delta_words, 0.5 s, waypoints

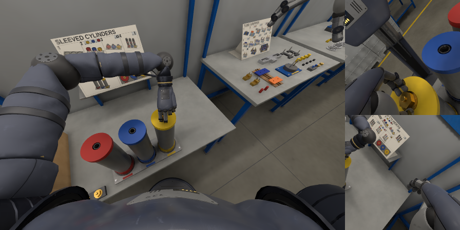R 359 136 380, 0 100 -1, -70 0 71, 96, tips 15 -32 111, 21 124 112, 4 125 112, -12 126 109, -30 121 88. L -41 435 303, 0 100 0, -7 0 100, 32, tips 17 -23 124, 24 -71 125, 6 -70 125, -10 -43 56, -22 -42 51. Base. Head 0 55. Camera 1504, 0 82 57, 100 0 0

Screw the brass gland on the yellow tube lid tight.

R left 1t500500500m500500500r500500500l500500500 L down 1 ccw 45 open 10t499505500i499495500m501495500r500503507l500502506 B500500500
